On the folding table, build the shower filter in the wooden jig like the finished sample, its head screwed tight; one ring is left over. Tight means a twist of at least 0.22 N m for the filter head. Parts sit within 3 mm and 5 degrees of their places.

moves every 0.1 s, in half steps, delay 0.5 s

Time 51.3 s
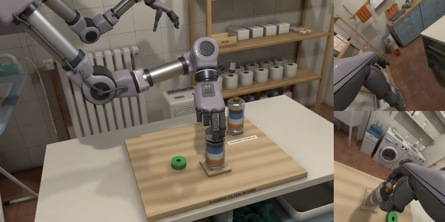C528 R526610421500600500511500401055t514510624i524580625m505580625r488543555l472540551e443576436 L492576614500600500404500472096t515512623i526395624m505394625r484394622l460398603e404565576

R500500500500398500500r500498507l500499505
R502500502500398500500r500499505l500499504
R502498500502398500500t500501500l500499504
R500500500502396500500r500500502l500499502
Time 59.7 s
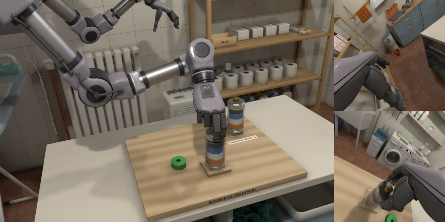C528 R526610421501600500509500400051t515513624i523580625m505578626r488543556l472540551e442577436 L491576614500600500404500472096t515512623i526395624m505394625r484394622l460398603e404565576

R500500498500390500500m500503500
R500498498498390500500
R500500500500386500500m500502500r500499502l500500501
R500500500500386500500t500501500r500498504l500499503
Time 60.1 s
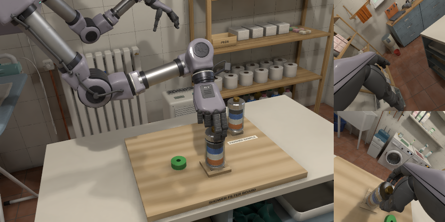C528 R526610421500600500522500403055t515510624i524581626m505580626r488543556l473539552e442577435 L491576614500600500404500472096t515512623i526395624m505394625r484394622l460398603e404565576

R500498500500388498500r500499505l500499505
R500498500502388498500r500499505l500499505
R500500500502386500500t500501500r500499506l500499504
R502498500502386500500l500500503
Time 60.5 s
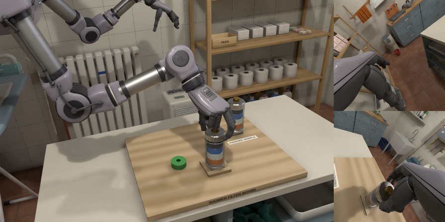C528 R526610421500600499585500447059t515509624i524583626m505583626r488543556l473539552e428584427 L491576614500600500404500472096t515512623i526395624m505394625r484394622l460398603e404565576

R500498502502388502500l500500502
R500498500502388502500r500500502
R500498500503388503500r500500501
R502498498503386503500
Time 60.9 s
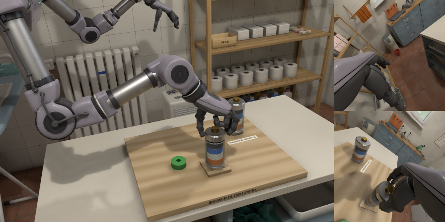C528 R526611421500600499597500525059t515509624i524584626m505584626r489541561l473538557e425583405 L491576614500600500404500472096t515512623i526395624m505394625r484394622l460398603e404565576

R502498498502388500500
R500496502502406500500t500503500i500497500m500496500
R498496502502446502500t500505500i500495500m500495500
R500498502500478502500m500495500
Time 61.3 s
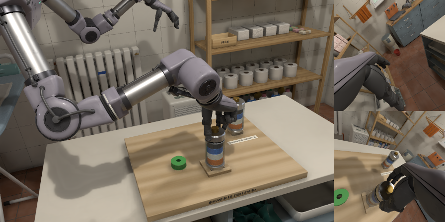C528 R526611421501600498549501587059t515510624i524584626m505584626r489540566l473538559e435575388 L491576614500600500404500472096t515512623i526395624m505394625r484394622l460398603e404565576

R500500500500494502500t500499500i500500499m500494500
R500500500t500505500i500497500m500497499
Rt501513498i500494499m500494498r500500497l500500498
Rt501521497i499491499m500492497
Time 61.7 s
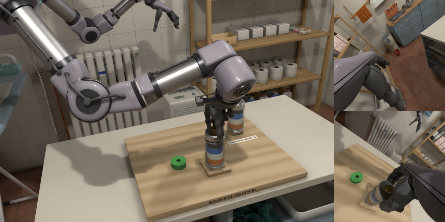C528 R526610422502600500480500598056t515511624i524582626m505582626r489540566l473538559e452568394 L491576614500600500404500472096t515512623i526395624m505394625r484394622l460398603e404565576

R500500500500522500500r500500497l500500497
R500500500500564500500t501520497i499489499m500489498r500500497
R498502498500600500500r500500497l500500498
R498500498500612500500i499490499m500490498l500500498
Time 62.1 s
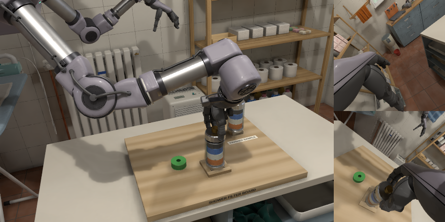C528 R526610422501600500475500597053t515512625i524581625m505579626r489540566l473538559e455567396 L491576614500600500404500472096t515512623i526395624m505394625r484394622l460398603e404565576

R498500500500616498500r500501497l500500498
R500502502500616498500
R500502500500616498500r500501497l500501498
R500500500500616498500
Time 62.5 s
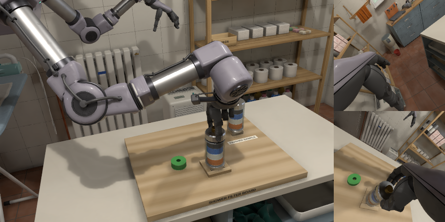C528 R526610421500600499504501600051t515514624i523580625m505579625r489540562l473538556e451569393 L491576614500600500404500472096t515512623i526395624m505394625r484394622l460398603e404565576

R500500500500616498500
R500500500498614498500t503520497r500501499l500501498
R500500502498616500500
R500500502498614500500
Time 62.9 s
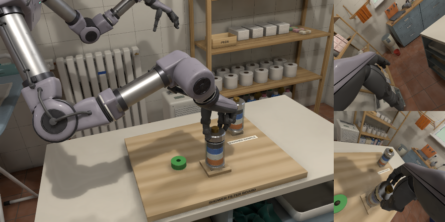C528 R526610421499600499577501564051t514514624i523580625m505579625r488541558l473538554e433576389 L491576614500600500404500472096t515512623i526395624m505394625r484394622l460398603e404565576

R500500502498616500500
R500500502498618500500
R502500502498614502500
R502500502498614502500
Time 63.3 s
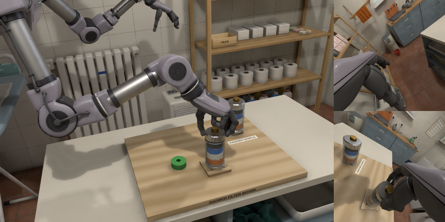C528 R525610421500600501599500487051t514514624i523580625m505579625r488542557l472539552e424584409 L491576614500600500404500472096t515512623i526395624m505394625r484394622l460398603e404565576

R502500502498596502500t501511499i500495500m500495499
R500500500498556502500t500501500i500499500m500499500
R500500500498516502500t500499500i500501500m500501500
R500500500500492500500
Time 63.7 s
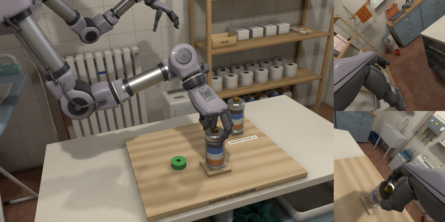C528 R525611421501600501565501424051t515513624i523580625m505579625r488542556l472539551e430583429 L491576614500600500404500472096t515512623i526395624m505394625r484394622l460398603e404565576

R502500500500466500500t501500500i500501500m500501500
R500500498500430500500t501499500i500501500m500501500
R500500500500402500500t500498500i500503500m500502500
R498500498500388500500t500498500i500502500m500502500
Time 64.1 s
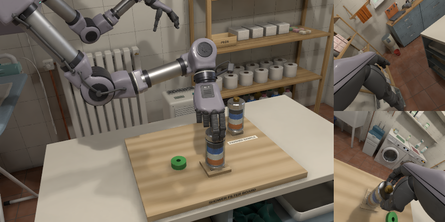C528 R525611421501600500506500400053t514512624i523580625m505579625r488542556l472539551e444576436 L491576614500600500404500472096t515512623i526395624m505394625r484394622l460398603e404565576

R500500498498388500500
R500500500498388500500r500499504l500499503
R500500500500388500500t500501500
R500498500502386500500r500499505l500499505
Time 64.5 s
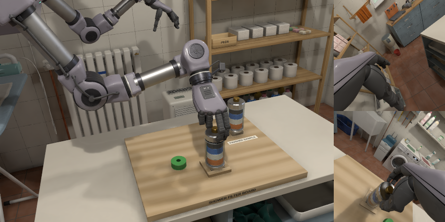C528 R526610421500600500540500408056t515511624i524582625m505581626r488542556l472539551e439579435 L491576614500600500404500472096t515512623i526395624m505394625r484394622l460398603e404565576

R500498500502388500500r500499505l500499505
R500498500502388500500r500499505
R500500500502390500500
R500500500502386500500l500500501
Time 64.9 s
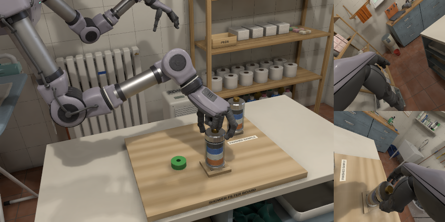C528 R526611421500600499590500456059t515509624i524583625m505583625r488542557l472539552e426584422 L491576614500600500404500472096t515512623i526395624m505394625r484394622l460398603e404565576

R500498500504386501500r500500501l500500501
R502498500503390503500
R502498498502388502500l500500501
R502496500502388502500
